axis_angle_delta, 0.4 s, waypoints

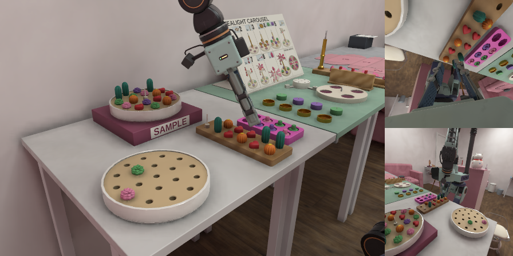R 406 219 114, -32 -29 -90, 70 -72 -1, 32. Camera 3 754 377, 68 -60 -41, -67 -74 -2

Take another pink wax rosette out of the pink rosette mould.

position: -0.1 -11.1 -2.6; rotation: -0.51 0.68 -0.53 29.0
